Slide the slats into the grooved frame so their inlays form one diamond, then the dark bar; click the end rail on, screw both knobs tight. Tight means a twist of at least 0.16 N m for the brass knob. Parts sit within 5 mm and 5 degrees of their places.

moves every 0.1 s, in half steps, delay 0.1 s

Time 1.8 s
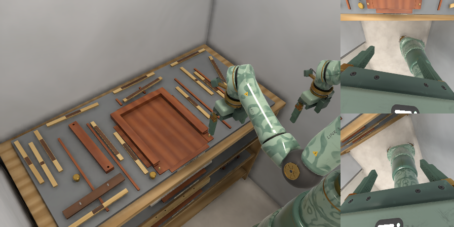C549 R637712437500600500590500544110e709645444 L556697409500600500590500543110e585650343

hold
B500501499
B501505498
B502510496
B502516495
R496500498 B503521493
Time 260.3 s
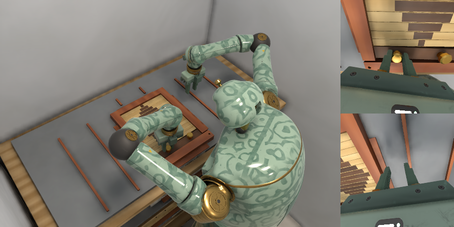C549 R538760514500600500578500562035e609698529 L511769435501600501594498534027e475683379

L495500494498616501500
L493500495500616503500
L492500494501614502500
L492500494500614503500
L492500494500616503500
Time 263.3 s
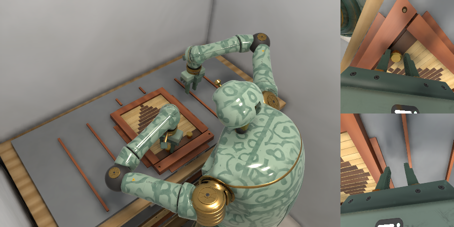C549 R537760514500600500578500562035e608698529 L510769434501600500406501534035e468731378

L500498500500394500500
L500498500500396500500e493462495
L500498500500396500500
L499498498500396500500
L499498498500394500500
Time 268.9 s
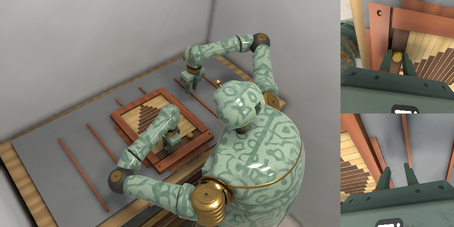C549 R537760514500600500578500562035e608698529 L511769434502600500444501583027e470736379

L492500506
hold
L494500505501502502510
L494500505501502502508
L495500504
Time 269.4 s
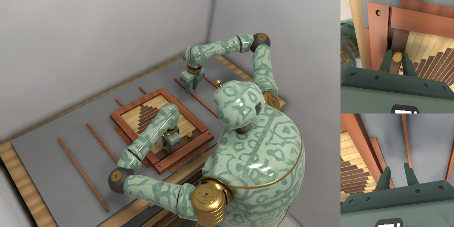C549 R538760514500600500578500562035e609698529 L510769435502600499444502583028e470736379

hold
L500498500
L500488500
L500472497501500502535
L501448494
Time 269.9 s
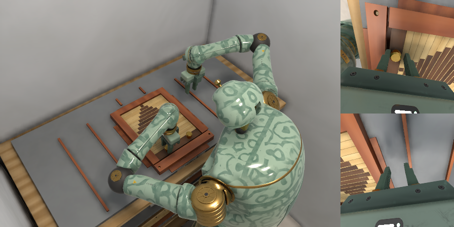C549 R537760514500600500578500562035e608698529 L510768435502600500445501583035e470736380

L497428487500496500500
L476428471500484500500e475418463
L454438453500472500500e471426433
L439450444500466500500
L436458444500464500500
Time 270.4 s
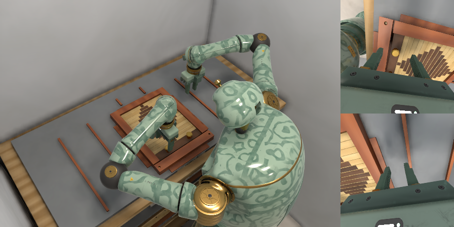C549 R538760514500600500578500562035e608698529 L506754431501600501438500579070e465718373

L440464446499466498500
L447468451499468498500
L460476463500476500500
L474484477500484500500
L488492489
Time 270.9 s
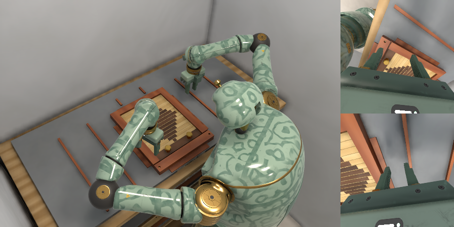C549 R537760514500600500578500562035e609698529 L491744417501600501417501556070e462710353

L496496495498498501500
hold
hold
hold
hold
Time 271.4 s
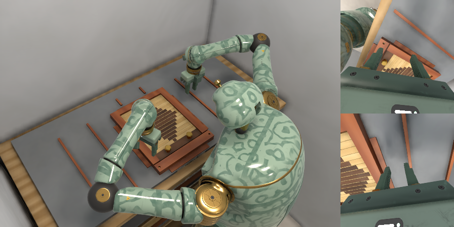C549 R537760514500600500578500562035e609698529 L488743415501600501415501552070e462709351

hold
hold
hold
hold
hold
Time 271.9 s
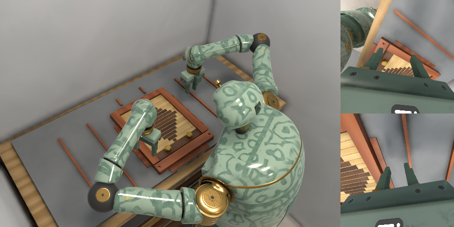C549 R537760514500600500578500562035e608698529 L488743415501600501415501552070e462709351

hold
hold
hold
hold
hold
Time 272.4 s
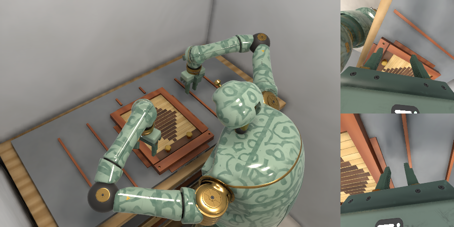C549 R537760514500600500578500562035e608698529 L488743415501600501415501552070e462709351

done
